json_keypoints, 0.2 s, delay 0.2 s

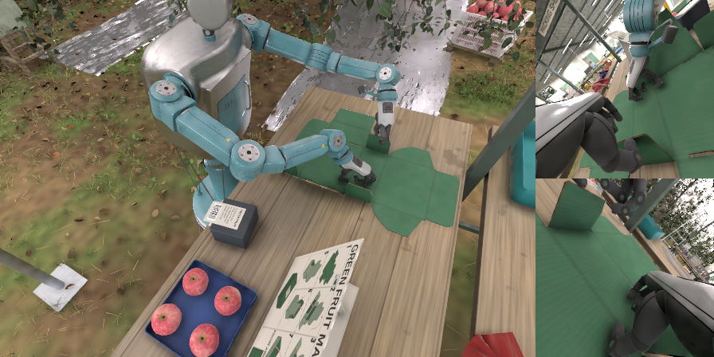R 661 -54 -1, 2 -5 -100, 99 16 1, 31, tips 15 15 107, 16 80 108, 6 44 74. L 687 111 78, 7 -16 -98, -37 91 -17, 24, tips 19 -22 104, 16 -78 108, 6 -44 74. Base. Camera 699 -719 810, -32 54 -78, 89 44 -6
{"right": {"points": [658.7, -48.7, 119.3, 635.2, -58.6, -0.7, 685.8, -50.3, -0.3], "thumb": [15.1, 15.4, 107.1], "index": [16.1, 79.5, 107.6], "middle": [6.1, 43.7, 74.5]}, "left": {"points": [679.0, 130.3, 196.4, 679.3, 131.5, 74.4, 695.7, 91.3, 82.0], "thumb": [19.0, -22.0, 104.3], "index": [15.8, -78.2, 107.7], "middle": [6.1, -43.8, 74.0]}, "base": [0.0, 0.0, 0.000]}

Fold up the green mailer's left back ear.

{"right": {"points": [657.7, -47.9, 105.0, 631.9, -58.2, -14.8, 685.0, -49.7, -14.9], "thumb": [21.6, 13.3, 107.1], "index": [15.0, 80.6, 109.6], "middle": [5.8, 43.2, 73.8]}, "left": {"points": [678.4, 74.7, 152.1, 677.2, 78.4, 29.5, 696.3, 32.0, 38.6], "thumb": [18.1, -13.9, 106.4], "index": [16.0, -78.4, 107.7], "middle": [6.1, -43.8, 74.1]}, "base": [0.0, 0.2, 0.001]}
